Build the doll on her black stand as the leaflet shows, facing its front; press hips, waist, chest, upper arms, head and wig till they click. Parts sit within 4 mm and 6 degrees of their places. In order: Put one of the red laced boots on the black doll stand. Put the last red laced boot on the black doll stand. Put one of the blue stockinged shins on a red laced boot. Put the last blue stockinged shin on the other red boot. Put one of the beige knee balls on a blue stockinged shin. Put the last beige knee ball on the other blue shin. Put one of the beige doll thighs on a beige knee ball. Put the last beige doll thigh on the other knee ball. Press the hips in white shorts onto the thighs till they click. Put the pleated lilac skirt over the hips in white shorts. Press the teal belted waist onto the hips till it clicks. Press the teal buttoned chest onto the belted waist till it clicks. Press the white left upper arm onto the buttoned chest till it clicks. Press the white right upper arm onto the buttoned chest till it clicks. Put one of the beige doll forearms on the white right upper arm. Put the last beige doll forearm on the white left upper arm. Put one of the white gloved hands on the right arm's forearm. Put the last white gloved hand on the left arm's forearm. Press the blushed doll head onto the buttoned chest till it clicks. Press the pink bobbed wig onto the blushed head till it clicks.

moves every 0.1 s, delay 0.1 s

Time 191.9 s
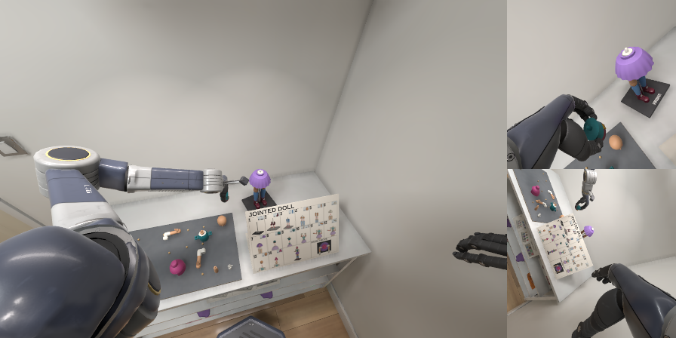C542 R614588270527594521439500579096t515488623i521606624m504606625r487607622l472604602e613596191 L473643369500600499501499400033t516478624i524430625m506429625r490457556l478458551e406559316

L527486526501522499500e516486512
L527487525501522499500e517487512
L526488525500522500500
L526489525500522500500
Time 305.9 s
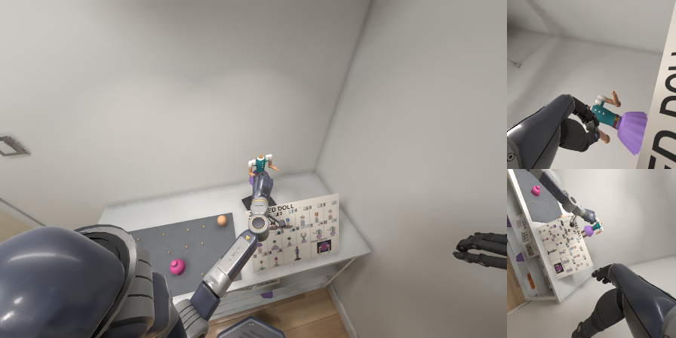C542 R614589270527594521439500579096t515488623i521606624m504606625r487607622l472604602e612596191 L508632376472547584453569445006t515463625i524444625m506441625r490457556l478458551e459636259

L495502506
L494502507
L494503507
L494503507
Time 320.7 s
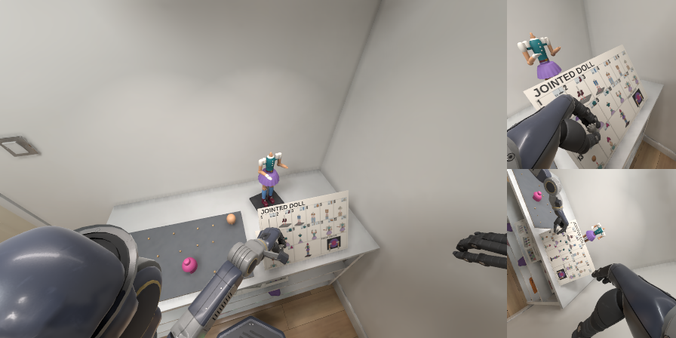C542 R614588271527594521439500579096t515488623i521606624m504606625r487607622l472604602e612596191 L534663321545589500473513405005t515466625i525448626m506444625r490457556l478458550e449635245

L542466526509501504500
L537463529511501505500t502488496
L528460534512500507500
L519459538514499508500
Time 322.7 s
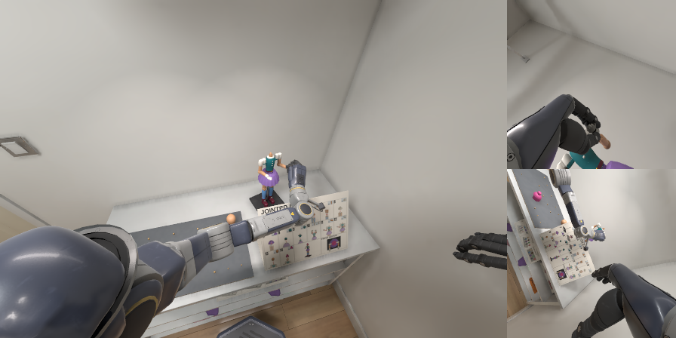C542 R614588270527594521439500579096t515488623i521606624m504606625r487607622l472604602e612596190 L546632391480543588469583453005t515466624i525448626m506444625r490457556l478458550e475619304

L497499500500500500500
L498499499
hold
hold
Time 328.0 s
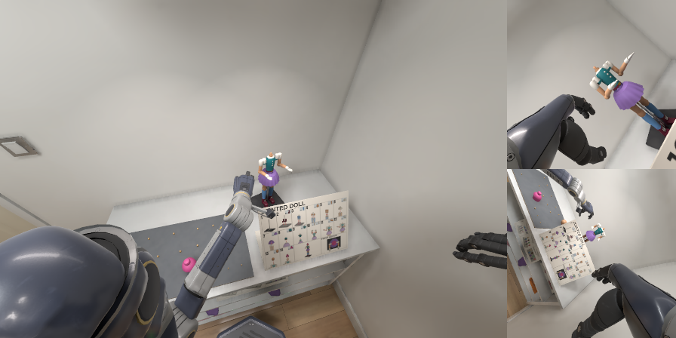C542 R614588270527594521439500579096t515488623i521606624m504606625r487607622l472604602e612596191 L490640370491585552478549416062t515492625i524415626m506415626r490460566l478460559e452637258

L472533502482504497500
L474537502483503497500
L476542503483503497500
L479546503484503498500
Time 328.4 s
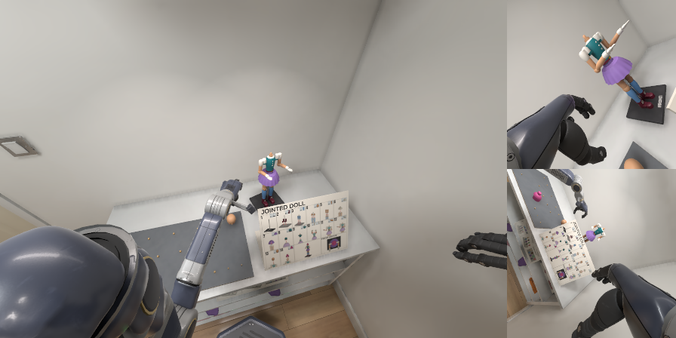C542 R614588270527594521439500579096t515488623i521606624m504606625r487607622l472604602e612596191 L479656370496596528474526407062t515492625i524415626m506415626r490460566l478460559e451636262

L484548502486503498500e489498514
L488548501488502498500
L491543501491502499500
L495537501493502500500
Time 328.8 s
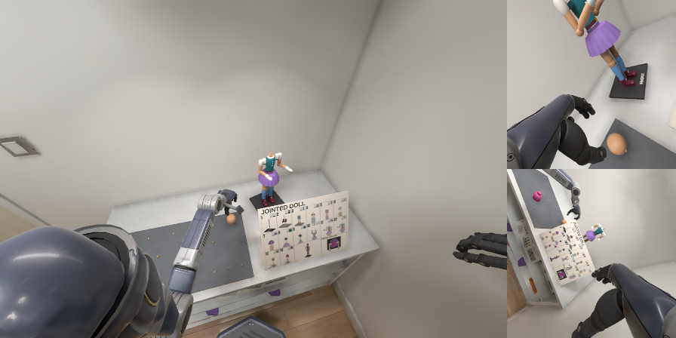C542 R614588270527594521439500579096t515488623i521606624m504606625r487607622l472604602e612596191 L473678371499600507471507405062t515492625i524415626m506415626r490460566l478460559e447636268

L497531500495501500500
L498524500497500499500
L499513500
L499503499500500500500
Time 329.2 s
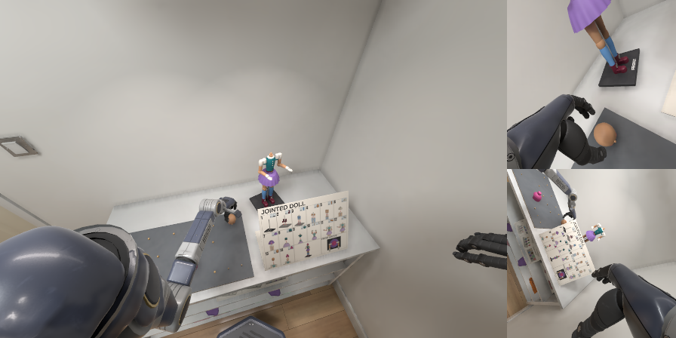C542 R614588270527594521439500579096t515488623i521606624m504606625r487607622l472604602e612596190 L472690371500600500470500405062t515492625i524415626m506415626r490460566l478460559e446635271

hold
hold
hold
hold
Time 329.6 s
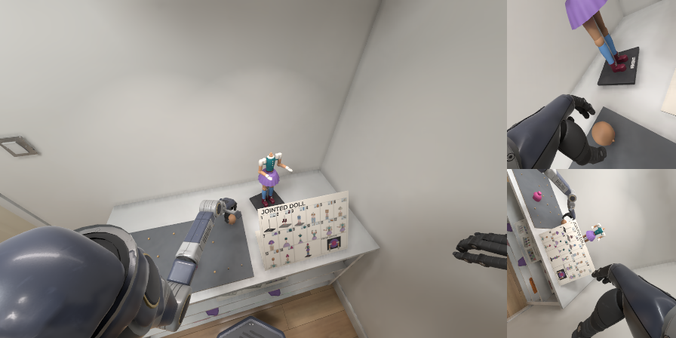C542 R614588270527594521439500579096t515488623i521606624m504606625r487607622l472604602e612596191 L472691371500600500469500405062t515492625i524415626m506415626r490460566l478460559e446635271

hold
L500500500
L501500500
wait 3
L499508499
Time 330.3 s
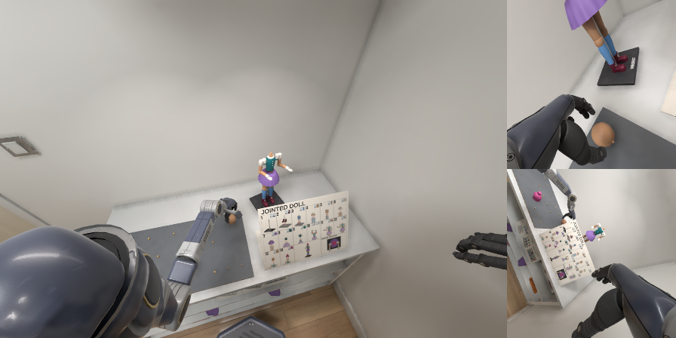C542 R614588270527594521439500579096t515488623i521606624m504606625r487607622l472604602e612596191 L472691371500600500469500405062t515492625i524415626m506415626r490460566l478460559e446635271

L499517499
L499520499
L499517500
L499512499
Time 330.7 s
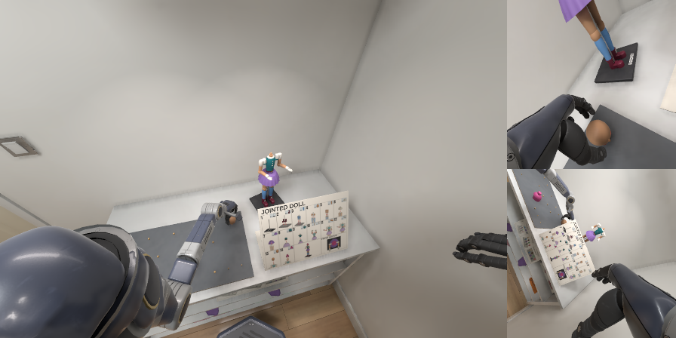C542 R614588270527594521439500579096t515488623i521606624m504606625r487607622l472604602e612596191 L472698371500600500469500405062t515492625i524415626m506415626r490460566l478460559e446635272

L500507499
L500503499
hold
hold
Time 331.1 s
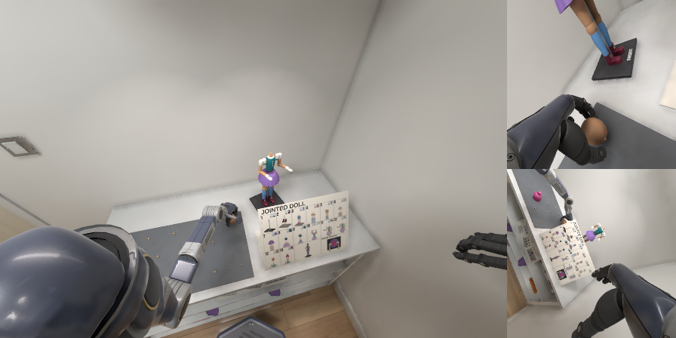C542 R614588270527594521439500579096t515488623i521606624m504606625r487607622l472604602e612596191 L472700371500600500469500405062t515492625i524415626m506415626r490460566l478460559e446635272

Lt500495500i500504500m500505500
hold
Lt500495500i500504500m500505500
Lt500496500i500505500m500505500
Lt500496500i500505500m500505500
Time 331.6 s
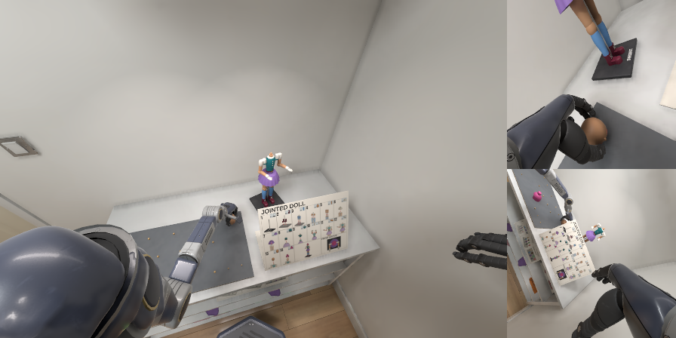C542 R614588270527594521439500579096t515488623i521606624m504606625r487607622l472604602e612596191 L472700371500600500469500405053t515487625i524419626m506420626r490460566l478460559e446635272

Lt500496500i500506500m500505500
Lt500496500i500506500m500505500
Lt500501500i500506500m500506500
Li500506500m500501500
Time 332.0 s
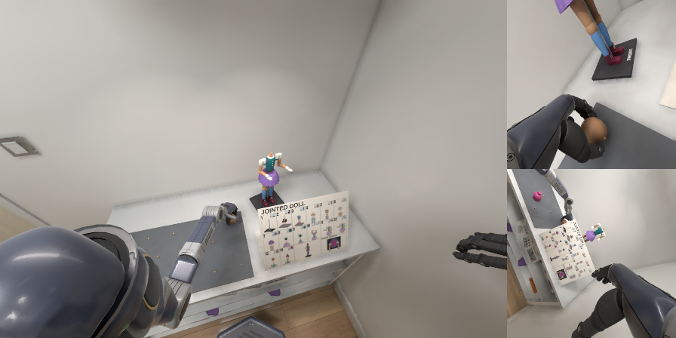C542 R614588270527594521439500579096t515488623i521606624m504606625r487607622l472604602e612596191 L472700371500600500469500405044t515485625i524426626m506425626r490460566l478460559e446635272

Lt500492499i499503499m500503499
Lt501482497i499505498m500505497r500500497l501500498
Lt501476496i498508498m500509497
L499497499i499509498r500500497l501499497
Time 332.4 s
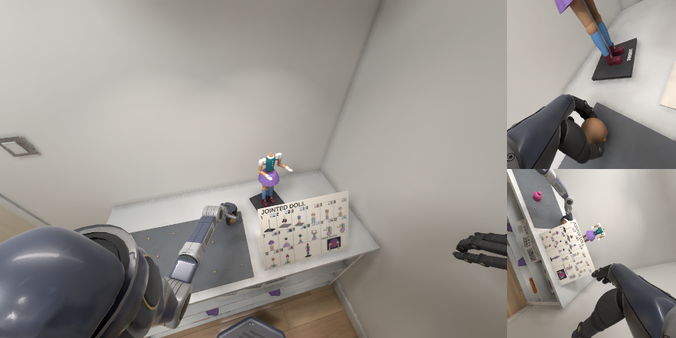C542 R614588270527594521439500579096t515488623i521606624m504606625r487607622l472604602e612596190 L472700371500600500469500405042t515484624i524427625m506426625r490460564l479460558e446635272

L499491499i499511498m500511497r500500497
L499485500l501500498
L499481500r500500497l500500498
L499484499
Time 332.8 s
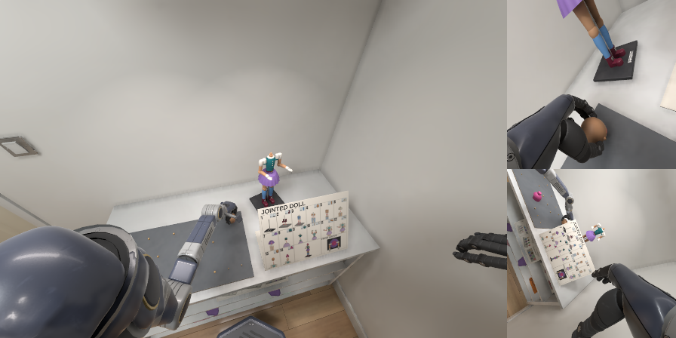C542 R614588270527594521439500579096t515488623i521606624m504606625r487607622l472604602e612596190 L472696371500600500469500405041t515483624i524428625m507426625r490460561l479460555e446635271

L499492499t502479496r500499497l500500498
hold
Lr500499498l500499498
hold
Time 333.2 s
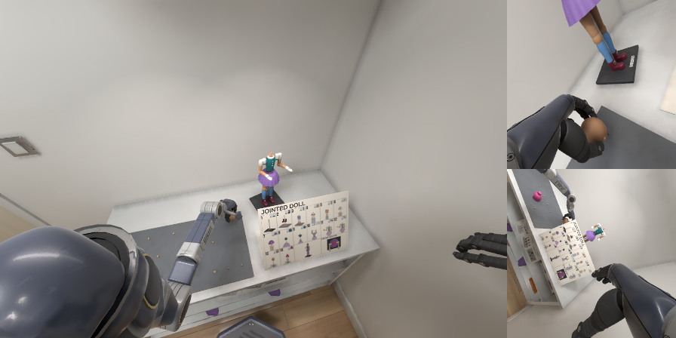C542 R614588270527594521439500579096t515488623i521606624m504606625r487607622l472604602e612596191 L472693371500600500469500405041t515483625i524428625m507426625r490459558l479460553e446635271

L500499500e494499503
Lr500499499l500499499e487497505
Le483496505
Le480495506
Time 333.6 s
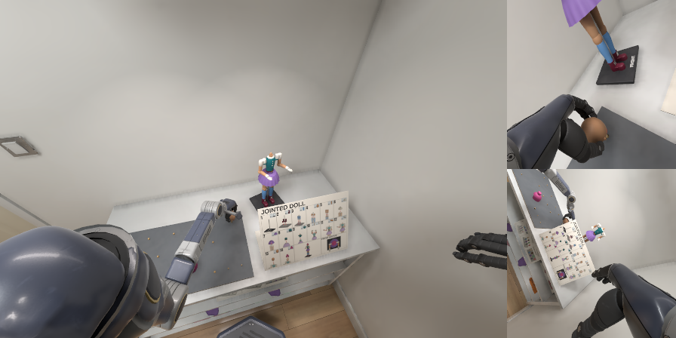C542 R614589270527594521439500579096t515488623i521606624m504606625r487607622l472604602e612596191 L472693371500600500469500405041t515483625i524428625m507426625r490458557l478458552e442634272

Lr499499499e478494508
Le476492510
Le475490512
Le474487514
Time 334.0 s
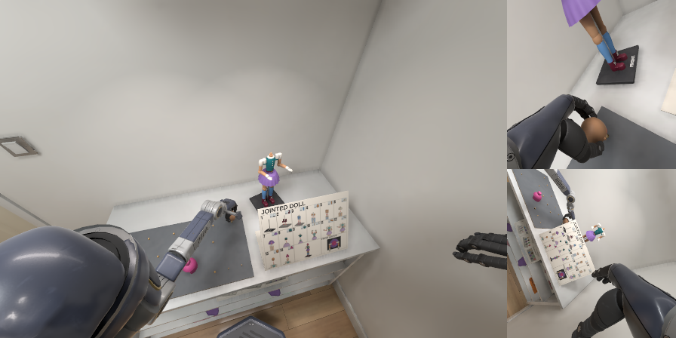C542 R614588270527594521439500579096t515488623i521606624m504606625r487607622l472604602e612596191 L472693371500600500469500405041t515483625i524428625m507426625r490458556l478458551e431631276

Le473485516
Le473482519
Le475480521
Le477478523
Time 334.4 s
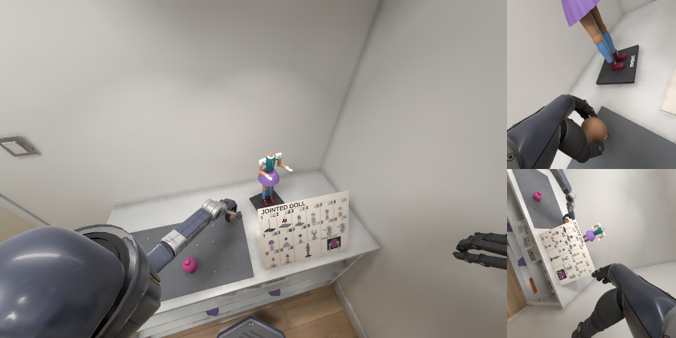C542 R614588270527594521439500579096t515488623i521606624m504606625r487607622l472604602e612596191 L472693371500600500470500405041t515483625i524428625m507426625r490458556l478458551e420623284

Le480476524
Le483474525
Le486473526
Le490473527
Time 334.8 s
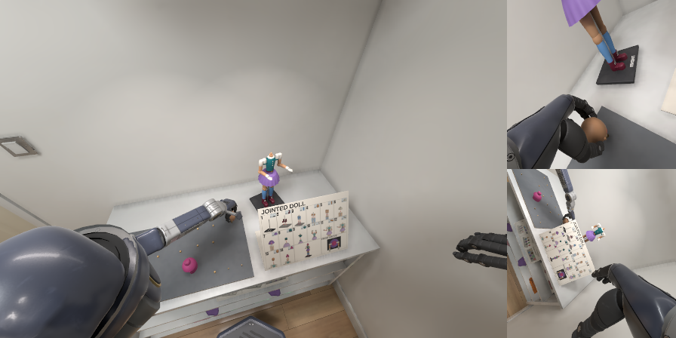C542 R614588270527594521439500579096t515488623i521606624m504606625r487607622l472604602e612596190 L472693371500600500469500405041t515483625i524428625m507426625r490458556l478458551e412612294

Le493473527
Le497473526
Le500473526
Le502477522
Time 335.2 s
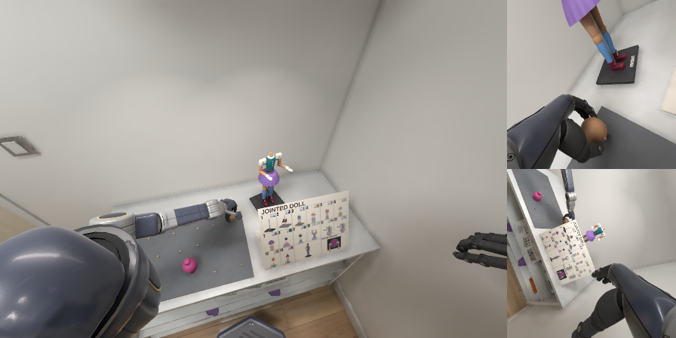C542 R614588270527594521439500579096t515488623i521606624m504606625r487607622l472604602e612596190 L472693371500600500469500405041t515483625i524428625m507426625r490458556l478458551e410600305

hold
hold
hold
L499486499500499500500
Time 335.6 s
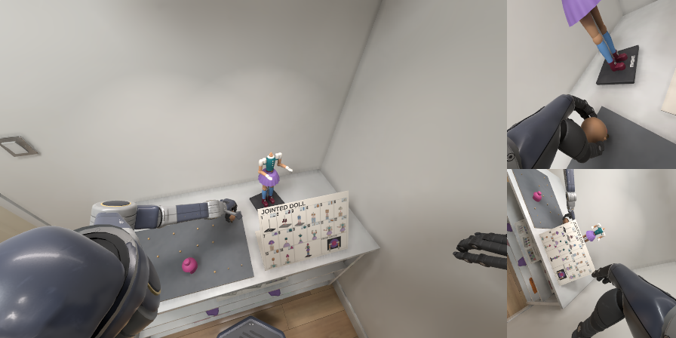C542 R614588270527594521439500579096t515488623i521606624m504606625r487607622l472604602e612596190 L472693371500600500469500405041t515483625i524428625m507426625r490458556l478458551e411597308

L500472500500498500500
L503460502500497500500e492474509
L506452503499496500500e494469512
L509448505499495500500e496469512
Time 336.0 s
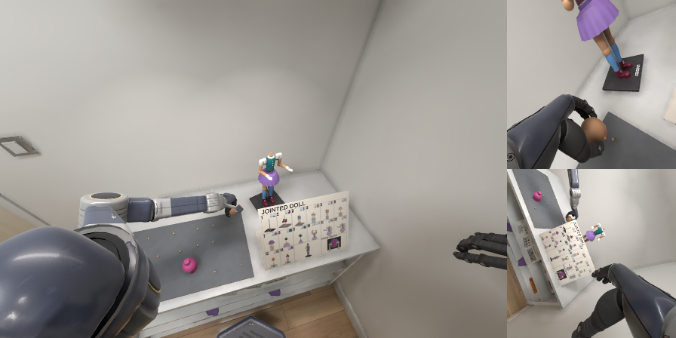C542 R614588270527594521439500579096t515488623i521606624m504606625r487607622l472604602e613596190 L474676372500600500474500403041t515483625i524428625m507426625r490458556l478458551e407588311

L511447506500494500500e500470513
L514448508500494500500e504471514
L516449510500494500500e508473515
L518450511500494500500e512475516
